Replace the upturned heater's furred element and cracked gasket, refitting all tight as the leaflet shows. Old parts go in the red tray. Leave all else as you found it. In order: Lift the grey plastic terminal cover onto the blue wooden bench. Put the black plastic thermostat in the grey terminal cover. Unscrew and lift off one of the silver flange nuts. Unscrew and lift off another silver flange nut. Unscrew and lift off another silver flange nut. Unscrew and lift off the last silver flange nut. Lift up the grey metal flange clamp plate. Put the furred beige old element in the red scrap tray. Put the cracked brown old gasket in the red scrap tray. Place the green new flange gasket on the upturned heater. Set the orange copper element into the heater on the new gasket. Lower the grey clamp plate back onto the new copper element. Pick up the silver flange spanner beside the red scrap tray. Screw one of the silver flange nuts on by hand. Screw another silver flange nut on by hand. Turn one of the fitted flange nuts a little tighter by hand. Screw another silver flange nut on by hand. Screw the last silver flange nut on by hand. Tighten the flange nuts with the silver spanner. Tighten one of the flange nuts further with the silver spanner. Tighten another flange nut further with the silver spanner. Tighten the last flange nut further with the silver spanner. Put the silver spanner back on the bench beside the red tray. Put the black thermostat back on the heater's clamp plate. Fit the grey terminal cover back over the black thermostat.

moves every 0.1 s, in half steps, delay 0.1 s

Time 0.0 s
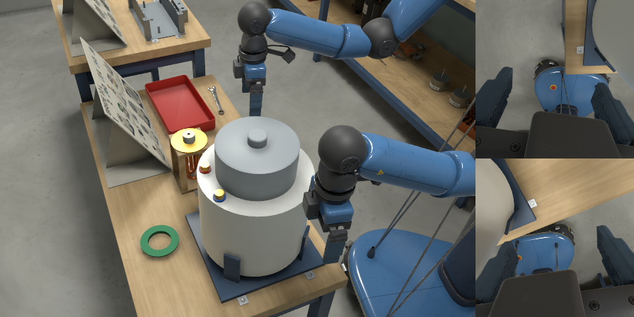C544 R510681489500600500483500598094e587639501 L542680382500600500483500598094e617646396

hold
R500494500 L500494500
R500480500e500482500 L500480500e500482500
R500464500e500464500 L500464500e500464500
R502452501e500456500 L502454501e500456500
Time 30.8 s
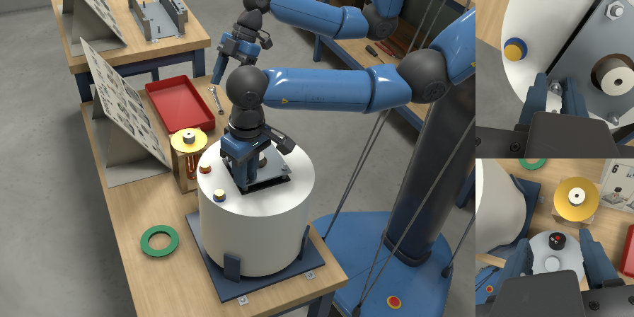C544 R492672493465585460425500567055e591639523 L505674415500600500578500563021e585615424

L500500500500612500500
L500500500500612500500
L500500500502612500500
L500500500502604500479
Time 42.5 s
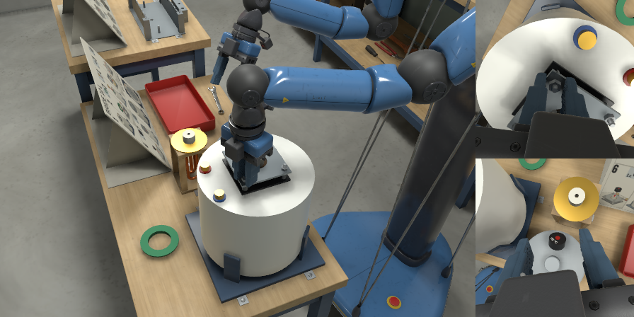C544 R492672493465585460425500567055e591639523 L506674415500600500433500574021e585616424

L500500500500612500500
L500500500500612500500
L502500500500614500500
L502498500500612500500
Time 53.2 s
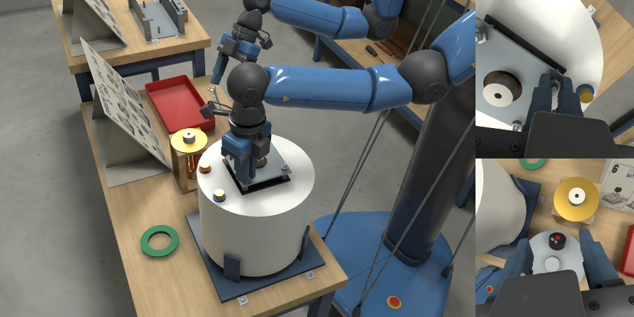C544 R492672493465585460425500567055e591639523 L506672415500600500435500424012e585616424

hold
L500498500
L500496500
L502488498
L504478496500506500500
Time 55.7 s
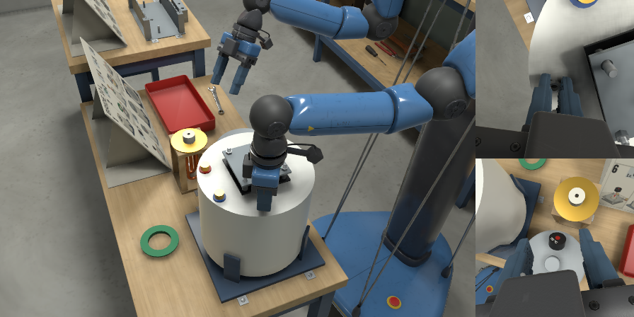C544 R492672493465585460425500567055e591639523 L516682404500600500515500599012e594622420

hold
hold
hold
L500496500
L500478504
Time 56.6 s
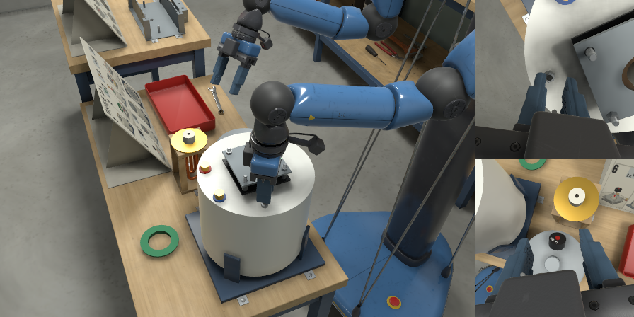C544 R492672493465585460425500567055e591639523 L516675407500600500530500595022e594623422

L503466558500606500500
L503478558500606500500
L505488554500608500500
L503494554502606500500
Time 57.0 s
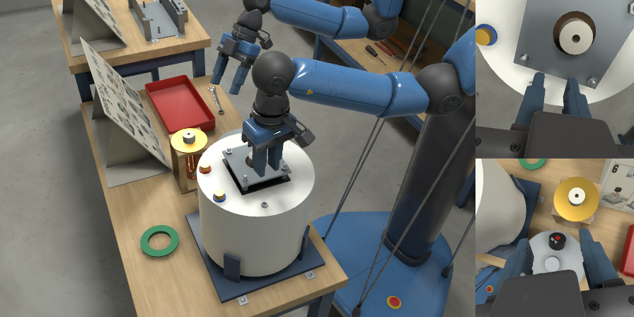C544 R492672493465585460425500567055e591639523 L516668418500600500590500544025e595623426

L503498556502606498500
L503500560500606500500
L503502564500606500500
L505504558500606500500
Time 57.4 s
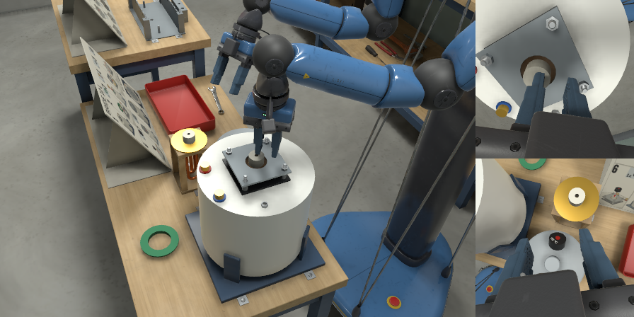C544 R492672493465585460425500567055e591639523 L517668431500600500593500464025e596624431

L505504550502602500500
L503506542502574500500
L503508534500542500500
L502506518500518500500
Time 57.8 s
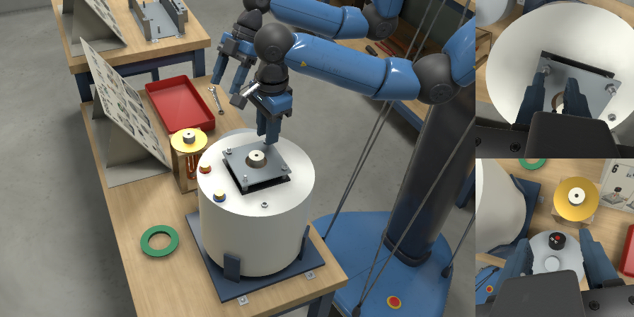C544 R492672493465585460425500567055e591639523 L518669443500600500547500411025e596624436

L500502506
hold
hold
L500518498500500500497
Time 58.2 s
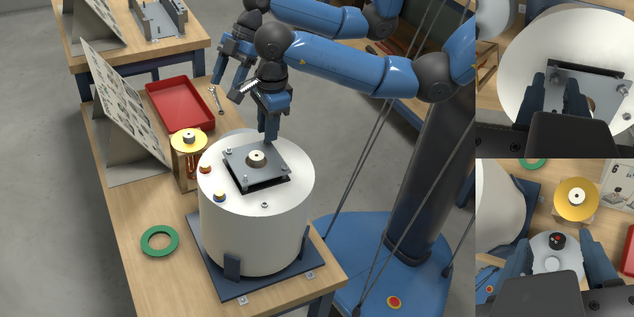C544 R492672493465585460425500567055e591639523 L518669445500600500539500408025e596624437

L500534498
L500526498
L498510500
hold
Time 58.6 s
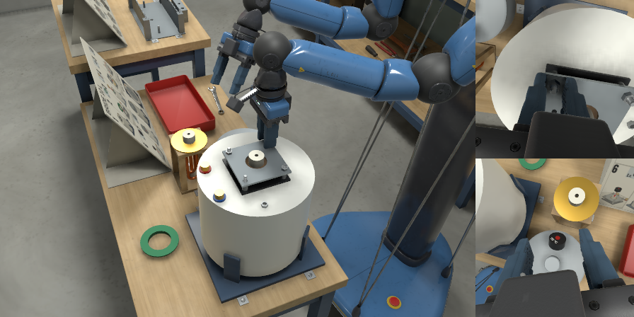C544 R492672493465585460425500567055e591639523 L518675445501600500539500408022e597624436

hold
L502498500500500502478
hold
hold
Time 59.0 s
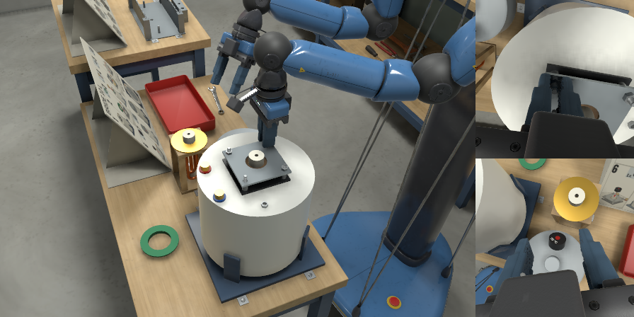C544 R492672493465585460425500567055e591639523 L518675445500600500539500408012e597625436

hold
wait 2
L500500500500452498500
L500500500500404498500
L500500500500390500500
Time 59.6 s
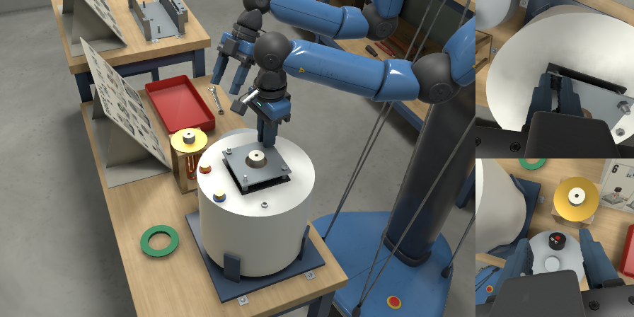C544 R492672493465585460425500567055e591639523 L518675445500600500561500421012e597625436

L502500500500390500500
L502500500500390500500
L500500500500390500500
L500500500500388500500
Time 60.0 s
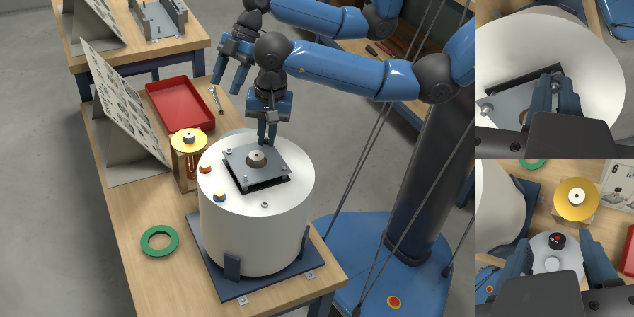C544 R492672493465585460425500567055e591639523 L518675445500600500600500494012e597625436

L500500500500388500500
L500500500500388500500
L500500500500390500500
L500500500500390500500
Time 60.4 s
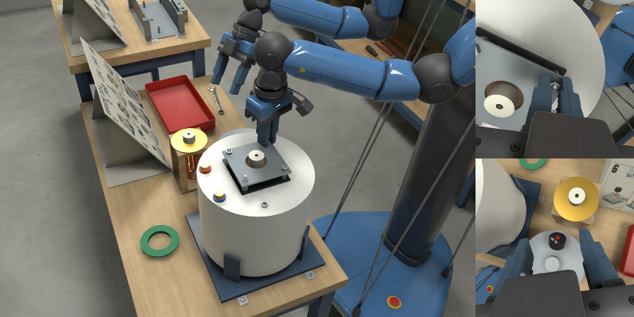C544 R492672493465585460425500567055e591639523 L518674445500600500569500572012e597625436

L500500500500390500500
L500500500500388498500
L500500500500388498500
L500500500500390500500
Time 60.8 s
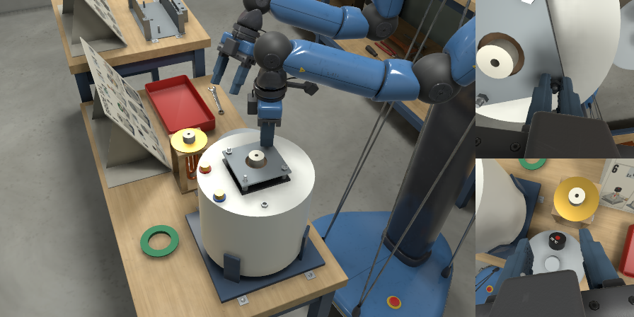C544 R492672493465585460425500567055e591639523 L518674445500600500491500600012e597625436

L500500500500388500500
L500500500500388500500
L500500500500390500500
L500500498500390500500
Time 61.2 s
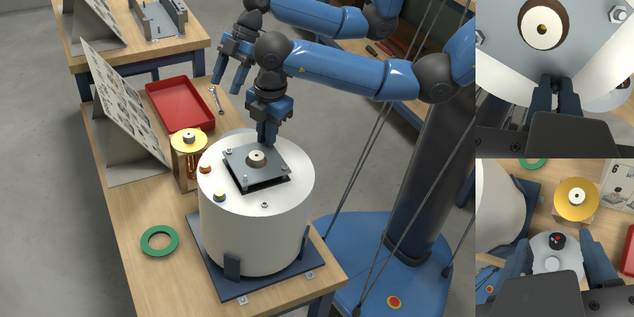C544 R492672493465585460425500567055e591639523 L518674445500600500419500558012e597625436

L500500498500388500500
L500500498500388500500
L500500500500390500500
L500500500500390500500
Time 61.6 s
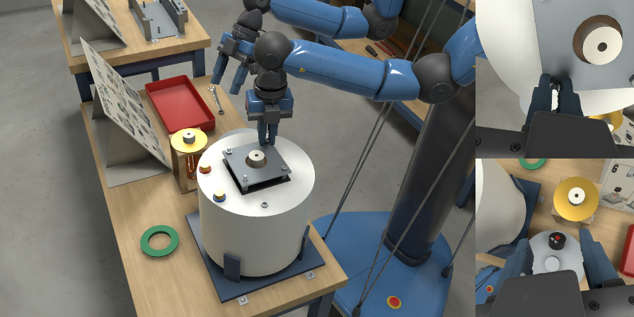C544 R492672493465585460425500567055e591639523 L518674445500600500403500477012e597625436

L500500500500388500500
L500500500500388500500
L500500498500396500500
L502500498500436498500
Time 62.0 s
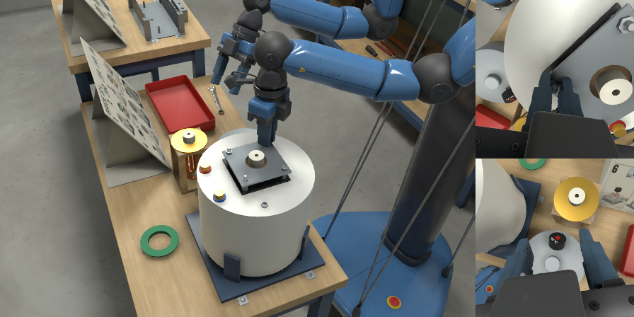C544 R492672493465585460425500567055e591639523 L518674445500600500454500411012e597625436

L502500500500480498510
L502500500500498500509
L502500500500500500500
hold
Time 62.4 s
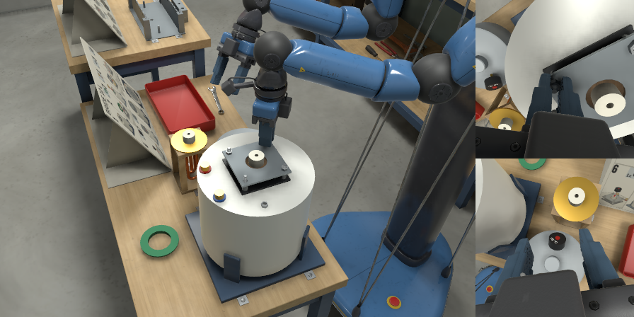C544 R492672493465585460425500567055e591639523 L518674445500600500471500404012e597625436

hold
hold
L498498500500508500500
L498498500500548500500
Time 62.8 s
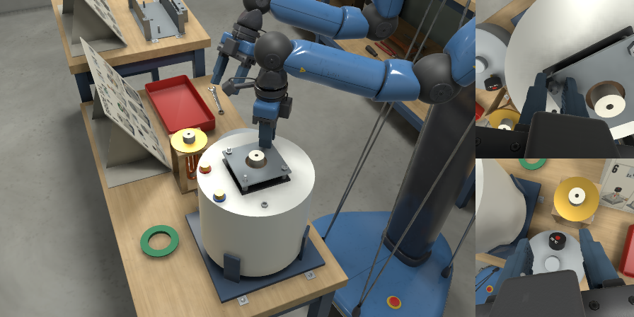C544 R492672493465585460425500567055e591639523 L518674445500600500470500405021e597625436

L500500500500592500500
L502500500500610500500
L502500500500612500500
L500500500500612500500
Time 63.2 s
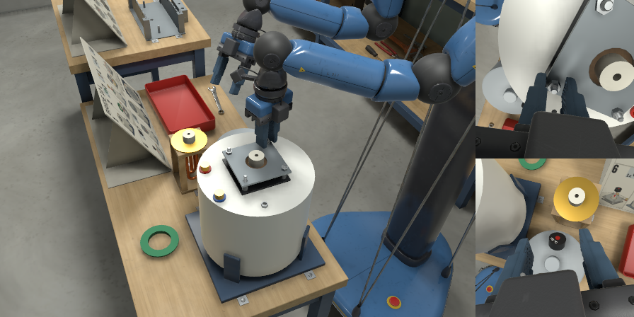C544 R492672493465585460425500567055e591639523 L518674445500600500416500445021e597625436

L500500500500612500500
L500498500500614500500
L500498500500612500500
L500500500500612500500
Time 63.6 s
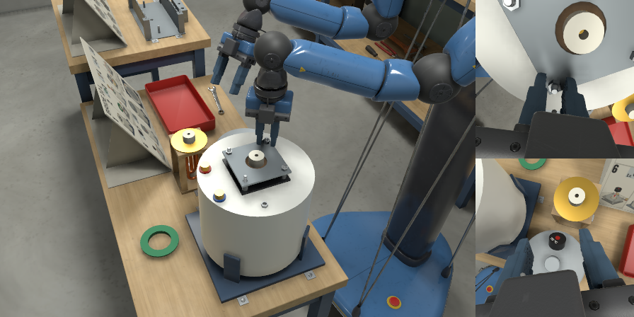C544 R492672493465585460425500567055e591639523 L518674445500600500404500529021e597625436

L500500500500612500500
L500500500500612498500
L500500500500612498500
L500498500502614500500
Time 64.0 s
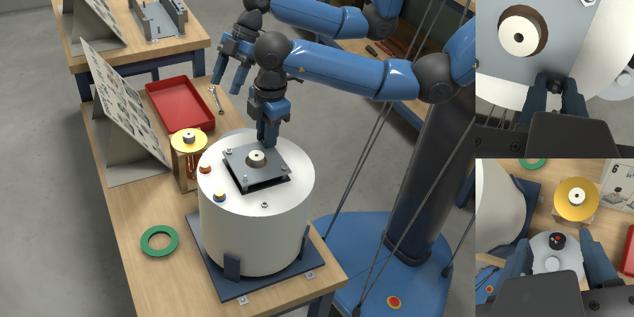C544 R492672493465585460425500567055e591639523 L518674445500600500460500592021e597625437

L502500500502612500500
L502500500500612500500
L500500500500614500500
L500498500500612500500
